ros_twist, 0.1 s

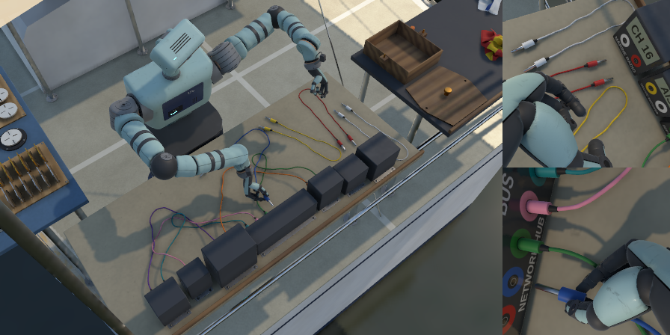R 586 49 43, 71 53 -46, -1 -65 -76, 3, tips 14 29 104, 13 51 105, 6 38 53. L 445 423 220, 56 -66 -50, -17 -69 71, 18, tips 14 -18 90, 14 -61 92, 5 -37 62. Base. Camera 1292 -483 1628, -45 30 -84, 60 80 -3

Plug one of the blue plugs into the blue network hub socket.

right_twist: {linear: {x: 0.044, y: -0.003, z: 0.001}, angular: {x: -0.03, y: 0.00, z: 0.04}}
right_gripper: {position: 0.000}
right_thumb: {thumb_x: 0.000, thumb_y: 0.000, thumb_z: 0.000}
right_index: {index_x: 0.000, index_y: 0.000, index_z: 0.000}
right_middle: {middle_x: 0.000, middle_y: 0.000, middle_z: 0.000}
left_twist: {linear: {x: 0.000, y: 0.000, z: 0.000}, angular: {x: 0.00, y: 0.00, z: 0.00}}
left_gripper: {position: 0.018}
left_thumb: {thumb_x: 0.000, thumb_y: 0.000, thumb_z: 0.000}
left_index: {index_x: 0.000, index_y: 0.000, index_z: 0.000}
left_middle: {middle_x: 0.000, middle_y: 0.000, middle_z: 0.000}
cmd_vel: {linear: {x: 0.000, y: 0.000}, angular: {z: 0.00}}
